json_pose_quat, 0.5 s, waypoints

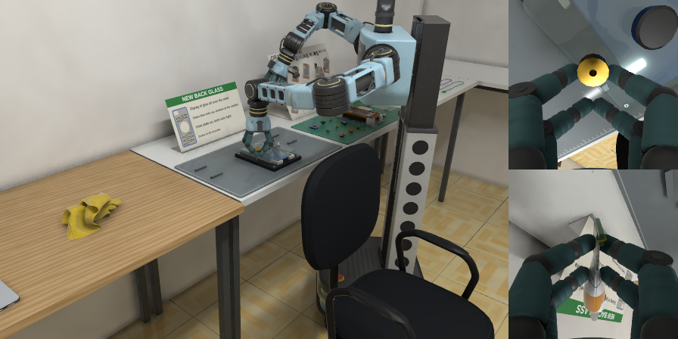R 466 -137 152, 44 16 -88, -40 92 -4, 0, tips 19 -4 129, 19 9 129, -19 13 129, -19 -11 130. L 462 252 52, 0 0 -100, -97 -24 0, 21, tips 18 18 131, 19 -19 132, -19 -7 127, -19 7 127. Base. Camera 301 1733 685, 11 -90 -43, -99 -12 0
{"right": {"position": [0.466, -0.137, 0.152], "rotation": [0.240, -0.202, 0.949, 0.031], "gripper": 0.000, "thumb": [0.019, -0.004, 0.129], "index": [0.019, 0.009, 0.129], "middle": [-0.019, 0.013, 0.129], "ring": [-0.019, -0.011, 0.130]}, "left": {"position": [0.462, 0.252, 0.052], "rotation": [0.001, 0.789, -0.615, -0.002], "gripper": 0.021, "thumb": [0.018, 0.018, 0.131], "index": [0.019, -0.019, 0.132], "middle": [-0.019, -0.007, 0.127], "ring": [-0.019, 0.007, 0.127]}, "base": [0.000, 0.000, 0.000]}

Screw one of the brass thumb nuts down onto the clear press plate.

{"right": {"position": [0.466, -0.138, 0.152], "thumb": [0.019, 0.006, 0.124], "index": [0.020, -0.006, 0.122], "middle": [-0.018, -0.006, 0.120], "ring": [-0.018, 0.007, 0.121]}, "left": {"position": [0.477, 0.248, 0.053], "rotation": [0.000, 0.482, -0.876, 0.001], "gripper": 0.022, "thumb": [0.018, 0.019, 0.131], "index": [0.019, -0.021, 0.132], "middle": [-0.019, -0.009, 0.128], "ring": [-0.019, 0.009, 0.127]}}
